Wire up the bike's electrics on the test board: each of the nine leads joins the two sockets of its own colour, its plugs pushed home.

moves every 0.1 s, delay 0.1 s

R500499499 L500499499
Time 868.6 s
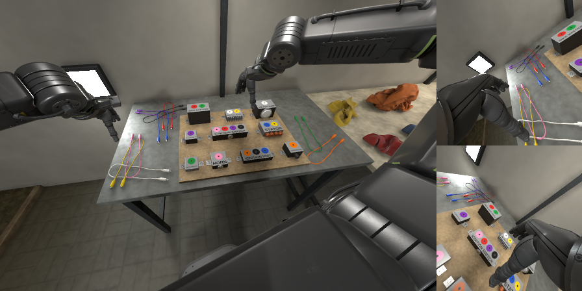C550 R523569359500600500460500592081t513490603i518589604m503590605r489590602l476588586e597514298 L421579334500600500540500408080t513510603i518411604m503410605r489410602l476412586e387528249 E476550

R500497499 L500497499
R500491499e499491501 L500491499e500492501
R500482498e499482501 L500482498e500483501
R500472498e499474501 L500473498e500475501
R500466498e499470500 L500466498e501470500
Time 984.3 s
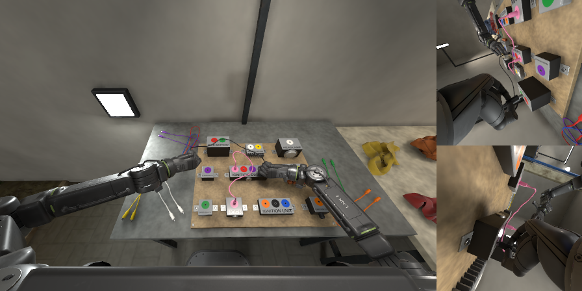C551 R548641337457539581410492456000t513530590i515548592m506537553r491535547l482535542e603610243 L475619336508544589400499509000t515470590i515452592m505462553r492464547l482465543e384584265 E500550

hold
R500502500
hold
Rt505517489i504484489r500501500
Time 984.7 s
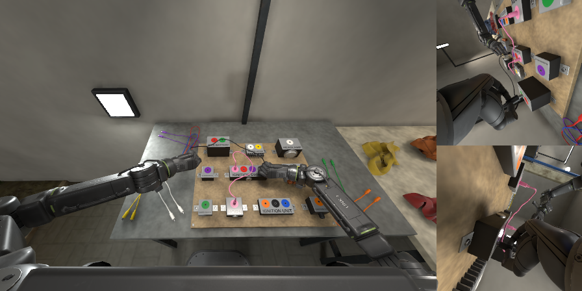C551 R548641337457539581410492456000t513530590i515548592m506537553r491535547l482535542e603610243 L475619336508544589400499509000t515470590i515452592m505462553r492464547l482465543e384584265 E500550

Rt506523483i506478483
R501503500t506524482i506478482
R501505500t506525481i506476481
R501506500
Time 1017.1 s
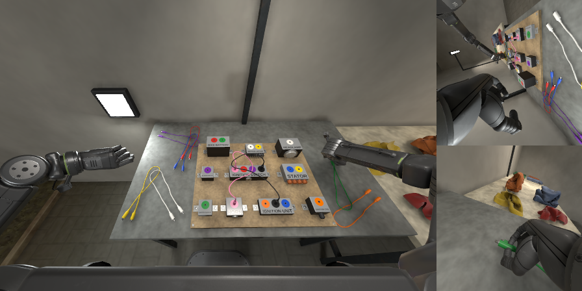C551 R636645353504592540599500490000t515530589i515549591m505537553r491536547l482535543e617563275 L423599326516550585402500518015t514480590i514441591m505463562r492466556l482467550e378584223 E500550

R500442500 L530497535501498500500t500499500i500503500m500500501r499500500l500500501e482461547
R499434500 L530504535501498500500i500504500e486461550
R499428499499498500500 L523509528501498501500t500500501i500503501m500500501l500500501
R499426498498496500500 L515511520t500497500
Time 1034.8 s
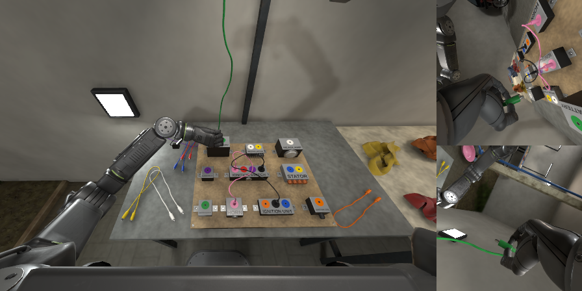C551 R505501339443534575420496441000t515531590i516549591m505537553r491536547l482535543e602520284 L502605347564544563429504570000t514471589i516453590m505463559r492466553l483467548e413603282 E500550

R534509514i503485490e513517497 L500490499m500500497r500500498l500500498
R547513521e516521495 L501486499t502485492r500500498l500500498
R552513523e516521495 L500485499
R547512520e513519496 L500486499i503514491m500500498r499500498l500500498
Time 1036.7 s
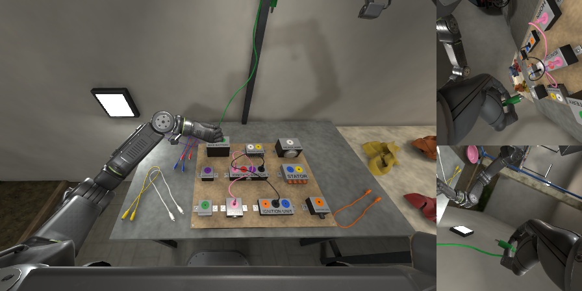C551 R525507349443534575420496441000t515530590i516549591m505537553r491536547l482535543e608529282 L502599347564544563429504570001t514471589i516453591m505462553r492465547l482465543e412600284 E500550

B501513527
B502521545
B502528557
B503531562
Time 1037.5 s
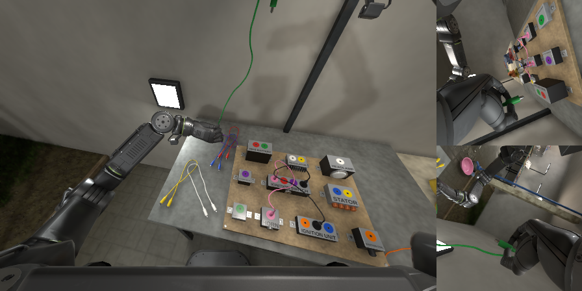C551 R526507348443534575420496441000t515530590i516549591m505537553r491536547l482535543e610529282 L502599346564544562429505570001t514471589i516453591m505462553r492465547l482465543e413600282 E500550

hold
hold
hold
hold
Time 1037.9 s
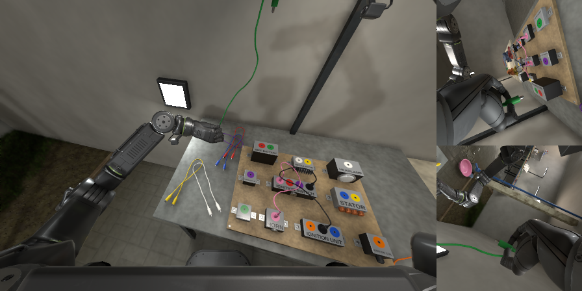C551 R526507349443534575420496441000t515530590i516549591m505537553r491536547l482535543e607529282 L502599347564545563429504570001t514471589i516453591m505462553r492465547l482465543e411600284 E500550

hold
hold
hold
hold
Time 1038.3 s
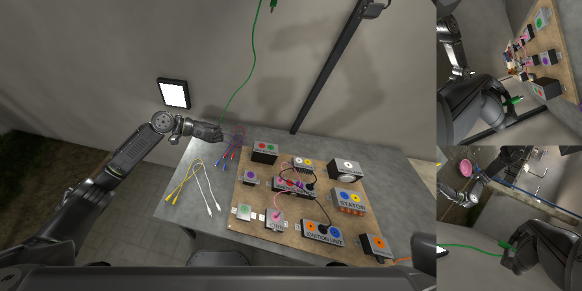C551 R525507349443534575420496441000t515530590i516549591m505537553r491536547l482535543e609529282 L502599347564544563429504570001t514471589i516453591m505462553r492465547l482465543e412600284 E500550

hold
hold
hold
hold
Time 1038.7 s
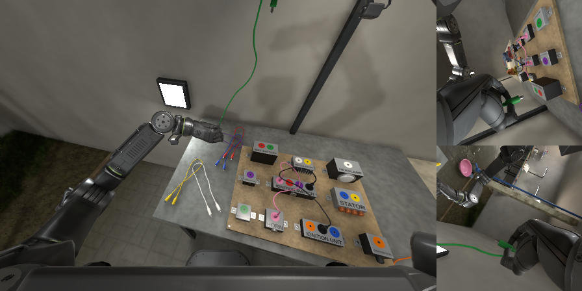C551 R526507349443534575420496441000t515530590i516549591m505537553r491536547l482535543e608529282 L502599347564545563429504570001t514471589i516453591m505462553r492465547l482465543e412600284 E500550

hold
R508499501 L500494496500498499500
R518500503 L501489493500495498500
R532502507 L503486486501490497500
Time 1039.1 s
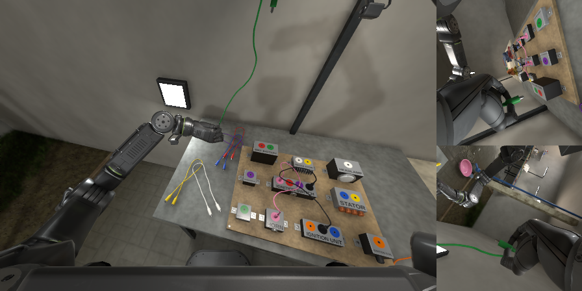C551 R527507349443534575420496441000t515530590i516549591m505537553r491536547l482535543e609530282 L502598346564544563428505569001t514471589i516453591m505462553r492465547l482465543e411600283 E500550

R541507509 L505487480502486495500
R549517512499502500500 L506491476502484494500
R551528513499503499500 L506495476502485494500
R546542513499503499500 L504503481502488495500
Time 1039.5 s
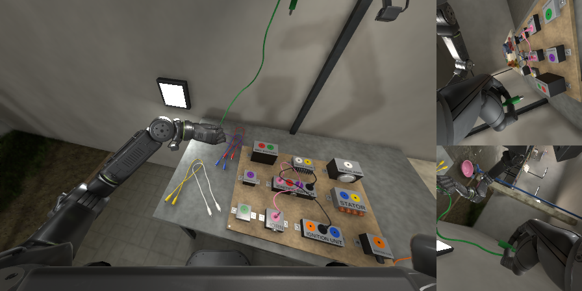C551 R540511352443534575419495441000t515530590i516549591m505537553r491536547l482535543e613535279 L503594341555540573418507557001t514471589i516453591m505462553r492465547l482465543e408603278 E500550

R537552511499503498500 L503509487502491496500
R527561509498503498500 L501509493
R520565507498504498500
R514567505e512525485 L499502498
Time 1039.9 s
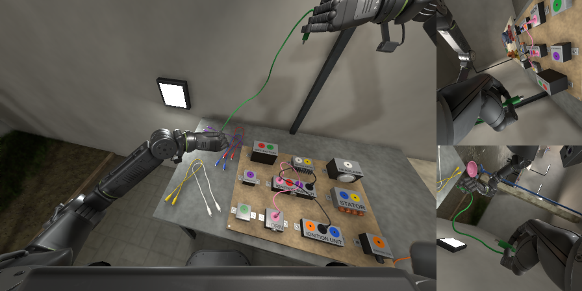C551 R553528357447536576417496444000t515530590i516549591m505537553r491536547l482535543e617545275 L504596337549537579414510549001t514471589i516453591m505462553r492465547l482465543e407606273 E500550

R511568504499503499500e510523486
R508568503499503499500e508520488
R507569502498503499500e506520489
R505569502498503499500e503523493
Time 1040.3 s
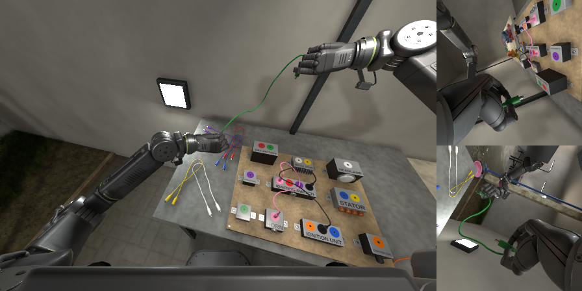C551 R557551359450537578415496447000t515530590i516549591m505537553r491536547l482535543e621552270 L504597337549537579413510549001t514471589i516453591m505462553r492465547l482465543e407606273 E500550

R504569502498503498500e501527496
R503569502498503498500e499533497
R503569501499503499500e497538497
R502569501499503499500e495540497
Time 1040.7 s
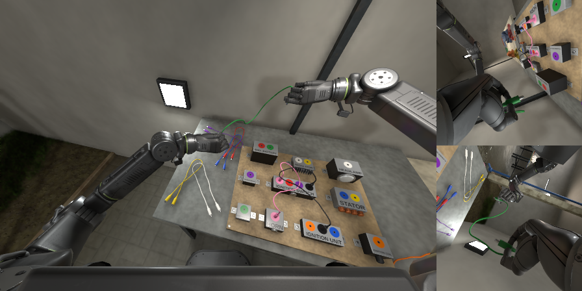C551 R559574360453540579413496450000t515530590i516549591m505537553r491536547l482535543e621562268 L504597337549537579414510549001t514471589i516453591m505462553r492465547l482465543e407606273 E500550

R502569501499503499500e492542498
R501569501499503499500e489544498
R500569500499502499500e486546498
R500564499499502499500e485542498
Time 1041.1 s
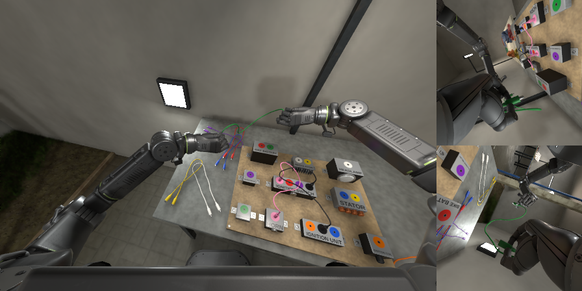C551 R559597361455541580412496453000t515530590i516549591m505537553r491536547l482535543e618576267 L504597337549537579414510549001t514471589i516453591m505462553r492465547l482465543e407606273 E500550

R500556499499502499500e486535498
R500544499e487528499
R500535498e488524499
R499525498
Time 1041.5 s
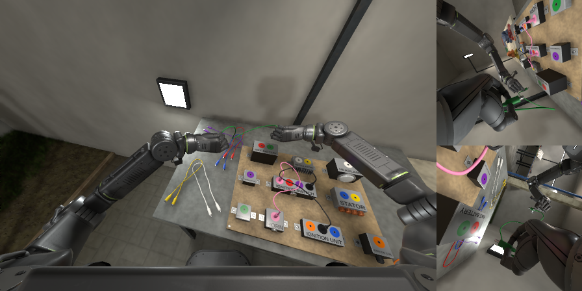C551 R560615361457542580411496454000t515530590i516549591m505537553r491536547l482535543e614586266 L504597337549537579414510549001t514471589i516453591m505462553r492465547l482465543e407606273 E500550

R499518498
R499510499
hold
hold
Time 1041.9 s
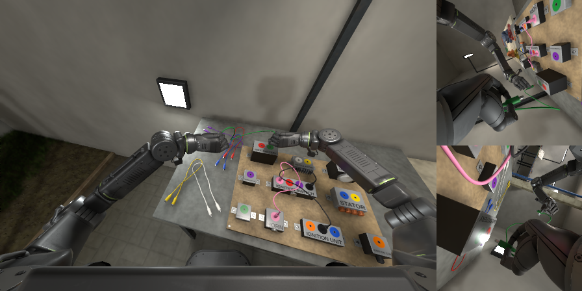C551 R560621361457542580411496454000t515530590i516549591m505537553r491536547l482535543e612590266 L504597337549537579414510549001t514471589i516453591m505462553r492465547l482465543e407606273 E500550

R499500499
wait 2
R500503499500500499500
R500507499501499498500
R500511499502499497500
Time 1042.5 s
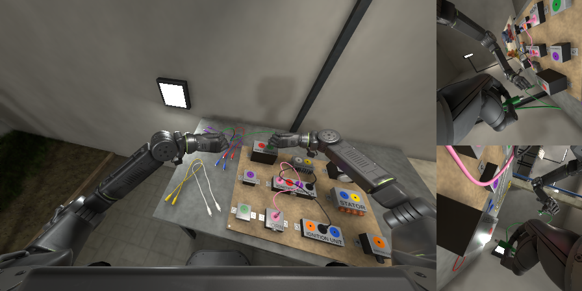C551 R560622361457542580411497454000t515530590i516549591m505537553r491536547l482535543e612590266 L504597337549537579414510549001t514471589i516453591m505462553r492465547l482465543e407606273 E500550

R500512499
R500510499
R500508499501500499500
hold
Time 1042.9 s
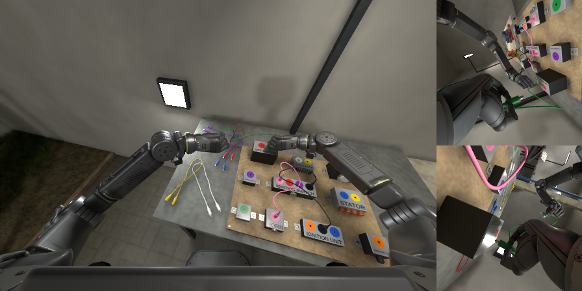C551 R560626361457542580411499454000t515530590i516549591m505537553r491536547l482535543e611591266 L504597337549537579414510549001t514471589i516453591m505462553r492465547l482465543e407606273 E500550

hold
hold
hold
R500500499498495502500
R501501500496490504500
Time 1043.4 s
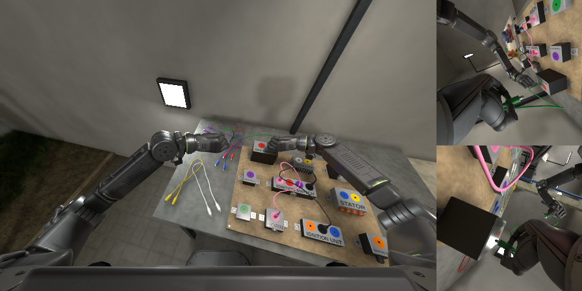C551 R560627361458542580412500453000t515530590i516549591m505537553r491536547l482535543e610592267 L504597337549537579414510549001t514471589i516453591m505462553r492465547l482465543e407606273 E500550

R501502500496490504500
R500503500498494503500
R500503498
R501503496
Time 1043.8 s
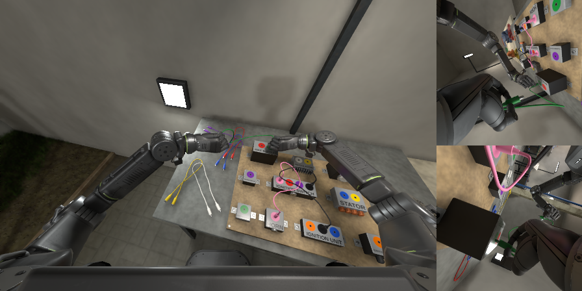C551 R560628361448542575416494445000t515530590i516549591m505537553r491536547l482535543e607593270 L504597337549537579414510549001t514471589i516453591m505462553r492465547l482465543e407606273 E500550

R501505496 Lt503485492r500499500
R500506498e494507500
R500505499
Rt504514493
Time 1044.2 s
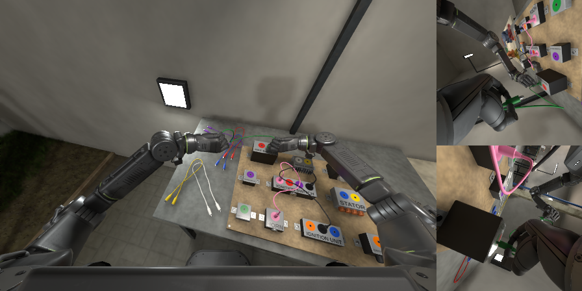C551 R561629361448542575416494445000t514530590i516549591m505537553r491536547l482535543e607594270 L504597337549537579414510549001t515471589i516453591m505462553r492464547l482465543e407606274 E500550

R500503499
hold
hold
hold
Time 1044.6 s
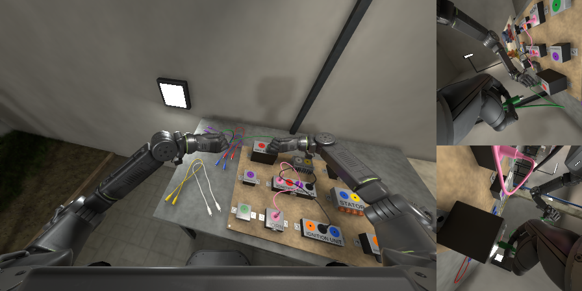C551 R561630361448542575416494445000t514530590i516549591m505537553r491536547l482535543e606595270 L504597337549537579414510549001t515471589i516453591m505462553r492464547l482465543e407606274 E500550

hold
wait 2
Rt505517491i504483488
R500502499t505523485i505479482
R500504499t506524484i506478481
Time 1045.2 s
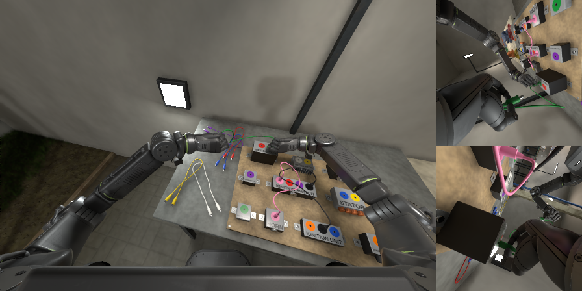C551 R561630361448542575416494445000t515530590i515549591m505537553r491536547l482535543e606595270 L504597337549537579414510549001t515471589i516453591m505462553r492464547l482465543e407606273 E500550

R500505499i506477481
R500506499
R501506500
hold
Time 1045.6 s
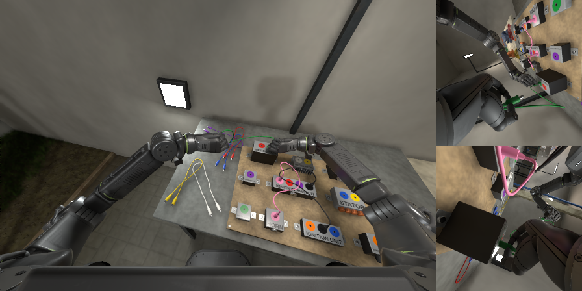C551 R561630361448542575416494445000t515531590i515549591m505537553r491536547l482535543e606595271 L504597337549537579414510549001t515471589i516453591m505462553r492464547l482465543e407606274 E500550

hold
hold
hold
R500502499t505520487i505479484r500501500l500501500
R499499499t504516491i504483488m500501499r500501499
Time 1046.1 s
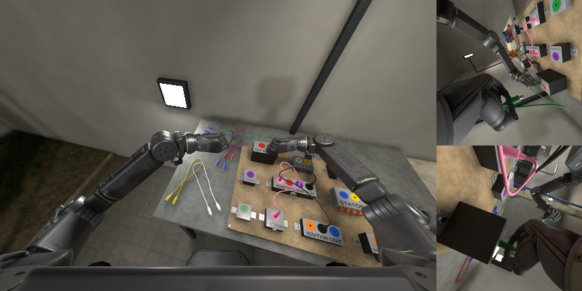C551 R561631361448542575416494445000t514531590i515549591m505537553r491536547l482535543e606595271 L504597338549537579414510549001t515471589i516453591m505462553r492464547l482465543e408606274 E500550

R499497499t504512494i503487491
R499496499t503508497i502490494
R500495499t503506498i502491495
R500494499t502505498i501493496m500500501
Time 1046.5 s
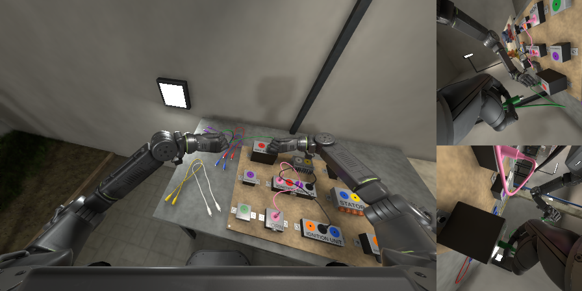C551 R561630360448542574416494445001t516530591i515549591m505538552r491537546l481536542e606595270 L504597337549537579414510549001t515471589i516453591m505462553r492464547l482465543e407606273 E500550

Rt501505498i501494497
Rt500504498i501495497
Rt499504498r500500501
Ri501496498m500499500
Rt498503498m500499501r500499501l501499501
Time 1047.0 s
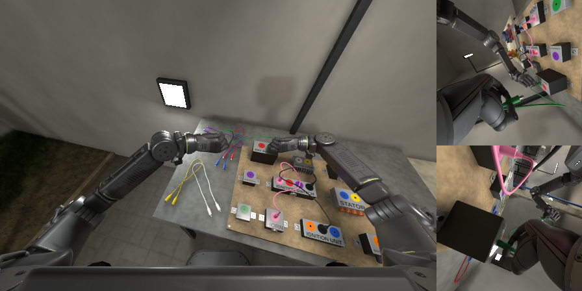C551 R561629360448542575416494445001t517529591i516549591m505538553r492536547l482535543e606595269 L504597337549537579414510549001t515471589i516453591m505462553r492464547l482465543e407606273 E500550

Rr500499501
Rt499502499i500498499 L501500495500501500500
R499499499t501500500i500499500m500501499r500501499l500501499 L505502489500502500500
R501497496t501499500i500501500r500501499l500501499 L510508480500504500500
R504492491t500498500i500502500 L515517471500505500500
R508486482t500498500i500502500 L519526462500507500500
